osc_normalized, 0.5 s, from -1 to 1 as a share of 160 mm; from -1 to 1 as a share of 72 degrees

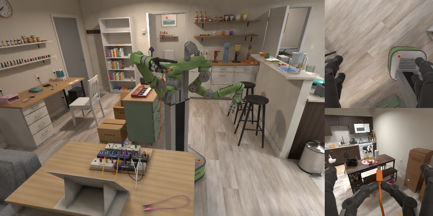R 468 -572 1548, 96 23 -15, 23 -97 -1, 126, tips 18 -84 143, 18 82 143, -18 10 146, -18 -8 146. L 362 384 945, 0 0 -100, 0 -100 0, 126, tips 18 74 147, 18 -74 147, -18 -74 147, -18 74 147. Base. Camera 1282 -1185 1775, -74 52 -43, 59 81 -4

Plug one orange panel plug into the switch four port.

[-0.121, -0.039, 0.416, 0.000, 0.000, 0.000, -0.99, 0.000, 0.000, 0.000, 0.000, 0.000, 0.000, 0.000, 0.000, 0.000, 0.000, 0.000, 0.000, 0.000, 0.000, 0.000, 0.000, 0.000, 0.000, -1.00, 0.000, 0.000, 0.000, 0.000, 0.000, 0.000, 0.000, 0.000, 0.000, 0.000, 0.000, 0.000, 0.000, 0.000, 0.000]
